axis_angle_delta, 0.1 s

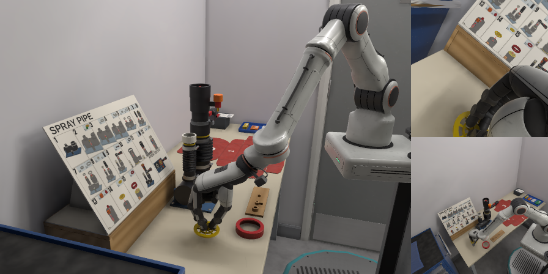R 609 403 61, 11 0 -99, 99 -7 11, 2, tips 21 54 176, 34 75 178, 9 80 177, -14 58 86, -31 57 78. Base. Camera 526 1194 586, 11 -94 -32, -99 -12 1

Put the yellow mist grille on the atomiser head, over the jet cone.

position: 0.1 0.0 0.2; rotation: -0.59 0.81 0.03 0.1; gripper: 0.0; thumb: 0.1 0.9 -0.3; index: -0.2 -0.5 -0.2; middle: 0.0 -0.4 -0.2; ring: 0.0 0.1 -0.4; little: 0.1 0.1 -0.3
base: 0.0 0.0 0.0
